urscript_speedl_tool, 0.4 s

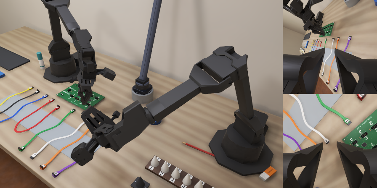R -230 607 779, -14 97 -18, -23 15 96, 30. L -139 537 578, -35 49 80, 62 76 -19, 20. Camera 691, 0 59 81, 100 0 0

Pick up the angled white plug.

speedl(in_tool([-0.033, -0.013, 0.059, 0.06, 0.16, -1.52]), a=5) # right
rq_move(139) # right
speedl(in_tool([-0.054, -0.054, 0.115, -0.09, 0.49, 0.68]), a=5) # left
rq_move(176) # left
